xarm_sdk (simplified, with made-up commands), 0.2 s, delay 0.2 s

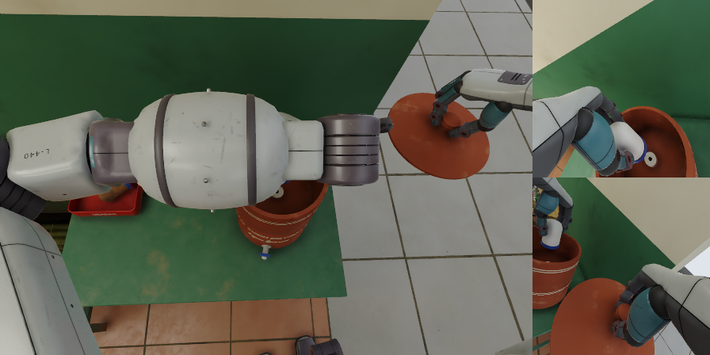R 511 -392 428, 5 2 -100, 91 41 6, 18, tips 21 37 153, 29 77 154, 6 75 154. L 547 -40 382, 0 0 -100, -92 -40 0, 42, tips 22 -23 153, 31 -88 155, 6 -83 155. Camera 286 99 925, 39 -16 -91, -29 -95 4
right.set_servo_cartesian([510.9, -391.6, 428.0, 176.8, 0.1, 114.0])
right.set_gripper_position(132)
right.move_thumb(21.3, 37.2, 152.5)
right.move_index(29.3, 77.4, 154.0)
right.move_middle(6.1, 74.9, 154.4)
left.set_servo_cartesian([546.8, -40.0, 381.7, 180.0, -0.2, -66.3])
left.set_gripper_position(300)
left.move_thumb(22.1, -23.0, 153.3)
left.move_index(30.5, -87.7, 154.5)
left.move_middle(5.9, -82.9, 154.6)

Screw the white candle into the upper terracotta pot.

right.set_servo_cartesian([510.3, -391.1, 431.5, 176.7, 0.2, 114.0])
right.set_gripper_position(27)
right.move_thumb(22.8, 52.2, 148.5)
right.move_index(29.7, 66.6, 151.2)
right.move_middle(6.6, 71.6, 153.2)
left.set_servo_cartesian([546.3, -39.9, 378.7, 179.8, 0.0, -66.1])
left.set_gripper_position(196)
left.move_thumb(25.2, -55.0, 145.2)
left.move_index(29.7, -67.0, 149.1)
left.move_middle(6.4, -71.2, 150.5)
